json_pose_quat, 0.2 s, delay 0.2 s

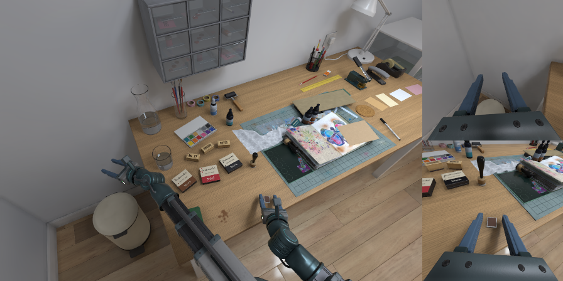R 456 243 26, 80 22 -56, 26 -96 0, 44. L 352 873 93, 13 95 -28, 99 -14 -1, 44. Camera 38 325 845, 59 21 -78, 33 -94 -1
{"right": {"position": [0.456, 0.243, 0.026], "rotation": [0.061, -0.874, -0.119, -0.467], "gripper": 0.044}, "left": {"position": [0.352, 0.873, 0.093], "rotation": [0.398, -0.603, -0.523, -0.452], "gripper": 0.044}}

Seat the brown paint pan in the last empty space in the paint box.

{"right": {"position": [0.456, 0.243, 0.017], "rotation": [0.059, -0.884, -0.124, -0.448], "gripper": 0.020}, "left": {"position": [0.352, 0.873, 0.092]}}
